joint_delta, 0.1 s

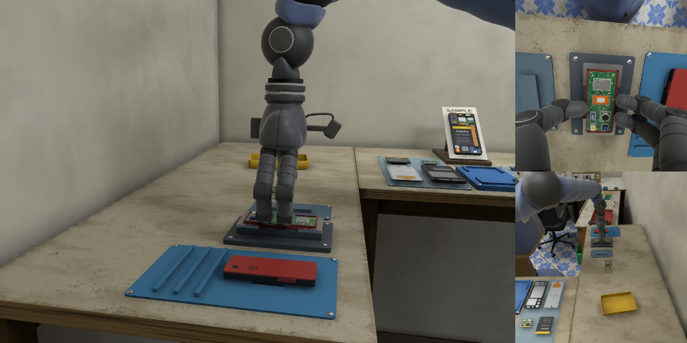R joints 120 29 -115 116 -67 19 84, 680 -75 31, 1 5 -100, -3 100 5, 41, tips 0 -33 158, 15 31 161, -15 31 161. Torso joints 462. Camera 573 552 251, 22 -95 -23, -97 -22 1

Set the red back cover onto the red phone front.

R503499503500497505501506t500497500i500503499m500503499
